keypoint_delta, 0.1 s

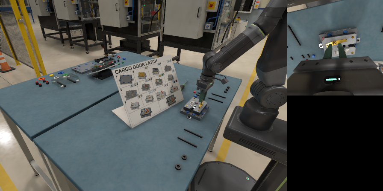R 338 472 756, 0 100 0, -66 0 -75, 20. Base. Camera 553, 1 52 86, 100 -2 0

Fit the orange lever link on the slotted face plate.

R488488498508500490493500508 B500500500
